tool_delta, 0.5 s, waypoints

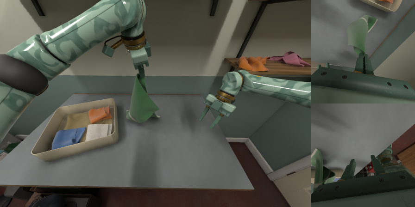R 240 382 317, -37 89 -27, 63 3 -77, 46. L -57 180 407, 6 94 35, -32 -31 90, 3. Base. Head 0 40. Camera 559, 0 64 77, 100 0 0

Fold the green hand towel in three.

R473468514518483528500 L514482486503505493498
